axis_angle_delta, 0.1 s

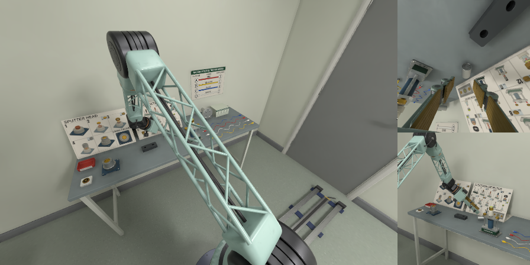R 997 -15 106, 44 -55 -71, 82 56 7, 62. Base. Camera 56 168 776, 69 -39 -61, -49 -87 0

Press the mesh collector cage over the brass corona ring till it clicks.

position: 0.6 1.0 -2.7; rotation: -0.79 0.27 0.55 5.3
base: 0.0 0.0 0.0
